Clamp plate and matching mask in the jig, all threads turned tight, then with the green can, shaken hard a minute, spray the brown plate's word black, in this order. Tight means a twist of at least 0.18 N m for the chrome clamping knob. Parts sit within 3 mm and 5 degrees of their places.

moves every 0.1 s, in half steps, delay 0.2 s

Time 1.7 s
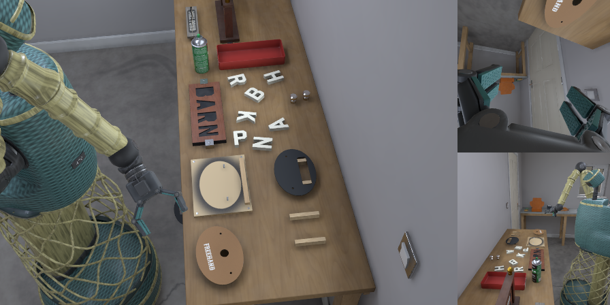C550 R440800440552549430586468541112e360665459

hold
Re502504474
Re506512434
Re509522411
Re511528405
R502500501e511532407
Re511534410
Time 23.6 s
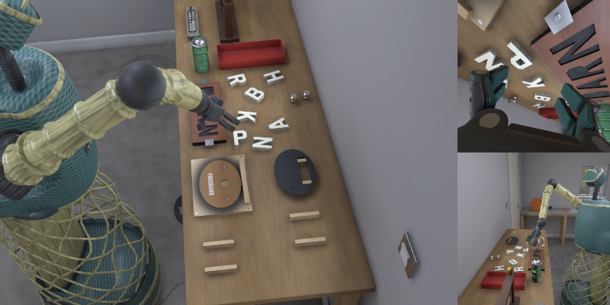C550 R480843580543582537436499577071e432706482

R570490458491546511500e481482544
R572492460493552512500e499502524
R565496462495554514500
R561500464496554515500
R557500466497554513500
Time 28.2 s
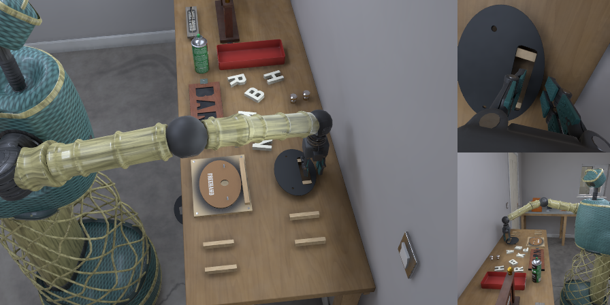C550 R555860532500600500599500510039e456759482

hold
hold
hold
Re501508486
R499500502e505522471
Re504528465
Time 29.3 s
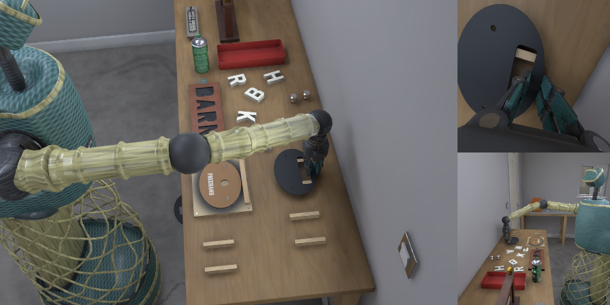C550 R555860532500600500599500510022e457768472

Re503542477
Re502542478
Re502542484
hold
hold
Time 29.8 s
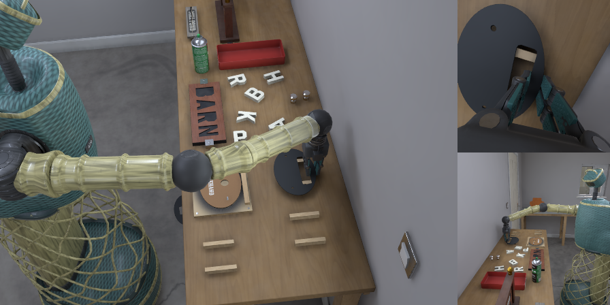C550 R555860532500600500600500510022e458779466

hold
R500498503
R500492500
R500484500
R494472501500502500500
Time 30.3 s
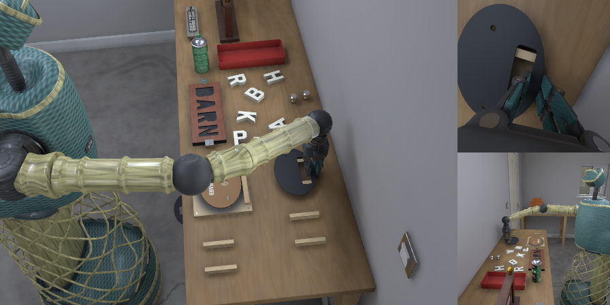C550 R555860532500600500600500510022e458780466

R487462500500506500500
R475454496502514501500e494472462
R462454493502522501500
R446462491502532501500
R439470491499540502500
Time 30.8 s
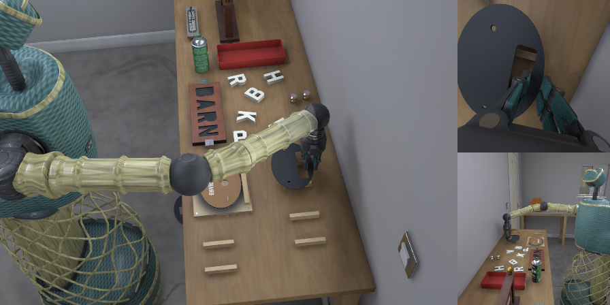C550 R550850531501600500600499500022e457772458

R438478492500544503500
R441486495500546503500e487474455
R445492493500548503500
R449492491500548503500
R452492493500546503500
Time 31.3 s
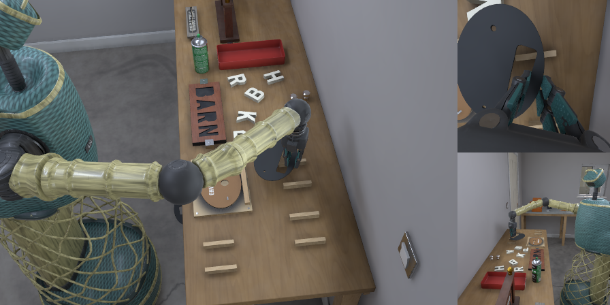C550 R535845530501600500592499460022e453762445

R454494494499546502500e488476473
R454496494499548502500e488480473
R454496494500548503500e488478476
R456496494502548501500e487476477
R455496496500548500500e488476480
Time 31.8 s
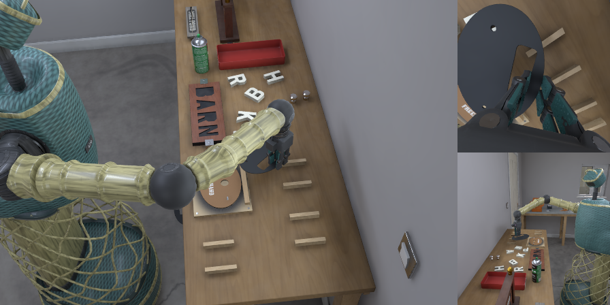C550 R522843528501600500565500424022e450755437

R458498495499548502500e488476483
R459496494500550503500e488474486
R458498495502550501500e487474485
R458498495500548500500e487474485
R456500494499550502500e489476489
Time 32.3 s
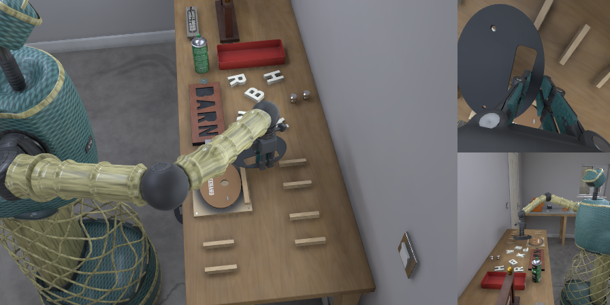C550 R510843527501600500524500403022e446747432

R458498495500550500500e487474487
R458500495500550500500e486472489
R458500495502548501500e487474490
R458500495500548503500e488476493
R456502494499548502500e488476496
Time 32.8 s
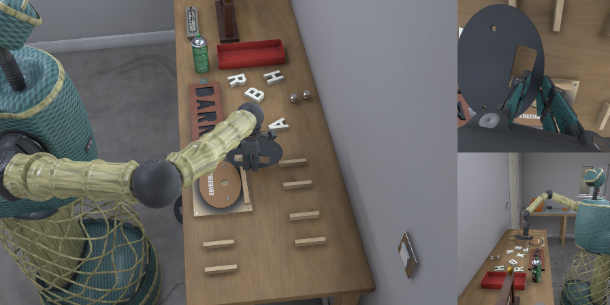C550 R499843525502600500478501403022e442740430

R456502494500548500500e486474495
R455502496500548500500e486472495
R454502494500548500500e487472497
R454504494500548500500e486472499
R454506494500548500500e487474500
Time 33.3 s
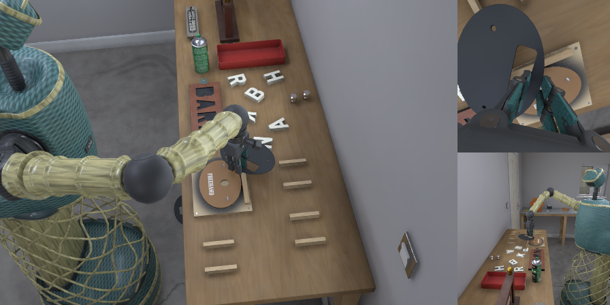C550 R487844524502600499437500422022e439732429

R452504493499546502500e487474500
R448506492499546502500e486472502
R445510493500546500500e486472502
R439516493500546500500e488472506
R438520492500544500500e488474509
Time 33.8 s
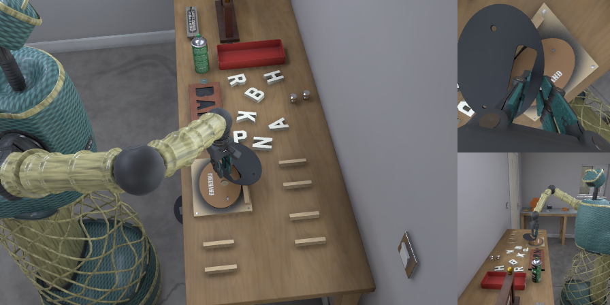C550 R473846522501600499410501457022e435725429

R442526493500536500500e494484511
R452528493500528500500e499490512
R467526497499520502500
R481520498499510502500
R490510500500504500500
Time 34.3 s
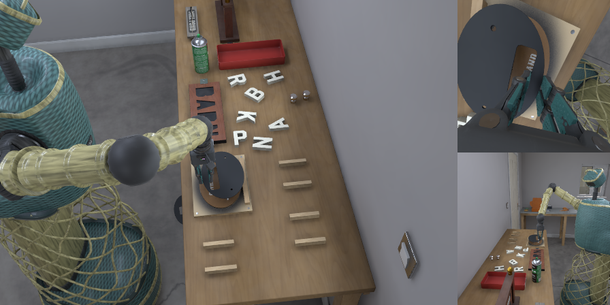C550 R459853520501600498401501487022e434720432

hold
R500498500
hold
hold
hold
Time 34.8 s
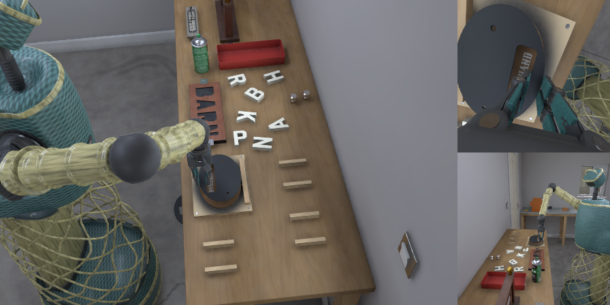C550 R458855520501600498401500489022e434720433

hold
R501502498
R500506497
R500508497503502500500
R498508496
R501508496502502501500
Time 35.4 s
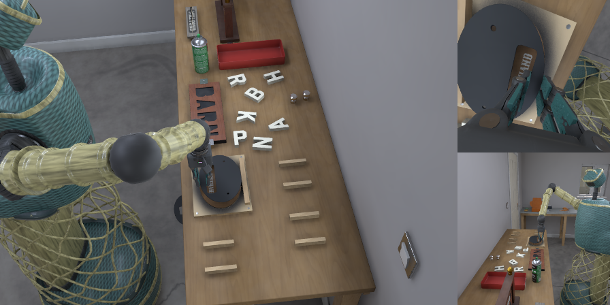C550 R458856520501600499401500489022e434721432

R501508498500502500500
R500508500
R500510500e504510498
R500510500e505512496
R500498500e499496502
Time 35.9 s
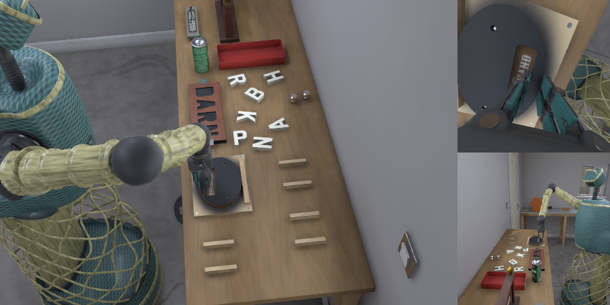C550 R458858519501600500400501490022e435722432

hold
hold
hold
hold
hold
